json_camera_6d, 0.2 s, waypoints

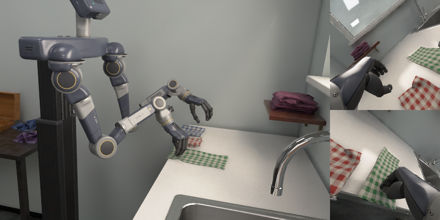R 64 190 1322, -4 97 26, 91 15 -39, 0, tips 13 49 121, 22 49 125, 2 48 124, -13 47 122, -27 49 109. L 189 47 1468, 30 95 0, -77 25 59, 38, tips 15 -20 124, 21 -73 125, 4 -73 125, -13 -74 121, -28 -76 109. Base. Camera 1442, 5 -97 -25
{"right": {"position": [0.064, 0.190, 1.322], "rotation": [0.417, -0.218, 0.882, 0.908, 0.145, -0.393], "gripper": 0.000, "thumb": [0.013, 0.049, 0.121], "index": [0.022, 0.049, 0.125], "middle": [0.002, 0.048, 0.124], "ring": [-0.013, 0.047, 0.122], "little": [-0.027, 0.049, 0.109]}, "left": {"position": [0.189, 0.047, 1.468], "rotation": [-0.565, 0.181, -0.805, -0.767, 0.245, 0.593], "gripper": 0.038, "thumb": [0.015, -0.020, 0.124], "index": [0.021, -0.073, 0.125], "middle": [0.004, -0.073, 0.125], "ring": [-0.013, -0.074, 0.121], "little": [-0.028, -0.076, 0.109]}, "base": [0.000, 0.000, 0.000]}

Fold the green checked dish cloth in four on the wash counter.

{"right": {"position": [0.063, 0.193, 1.324], "rotation": [0.418, -0.217, 0.882, 0.907, 0.154, -0.392], "gripper": 0.000, "thumb": [0.020, 0.077, 0.103], "index": [0.018, 0.029, 0.114], "middle": [0.005, 0.038, 0.119], "ring": [-0.013, 0.047, 0.122], "little": [-0.027, 0.049, 0.109]}, "left": {"position": [0.190, 0.047, 1.468], "rotation": [-0.565, 0.181, -0.805, -0.767, 0.245, 0.593], "gripper": 0.038, "thumb": [0.015, -0.020, 0.124], "index": [0.021, -0.073, 0.125], "middle": [0.004, -0.073, 0.125], "ring": [-0.013, -0.074, 0.121], "little": [-0.028, -0.076, 0.109]}, "base": [0.000, 0.000, 0.000]}
